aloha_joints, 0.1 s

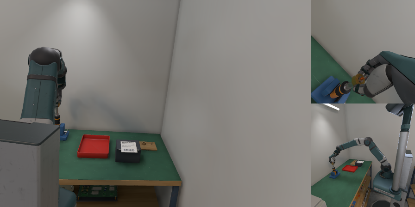R joints -17 29 79 32 -1, 696 206 203, 5 1 -100, 95 29 5, 22, tips 15 27 125, 22 66 126, 5 63 126. Torso joints 542. Base. Camera -516 -307 594, 97 -1 -26, 2 -99 13
[-0.291, 0.508, 1.387, 0.555, -0.010, 0.23, 0.015, 0.027, 0.125, 0.022, 0.066, 0.126, 0.005, 0.063, 0.126, 0.542, 0.000, 0.000, 0.000]

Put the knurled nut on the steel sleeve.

[-0.291, 0.557, 1.343, 0.612, -0.012, 0.07, 0.017, 0.039, 0.121, 0.021, 0.055, 0.123, 0.004, 0.061, 0.124, 0.542, 0.000, 0.000, 0.000]
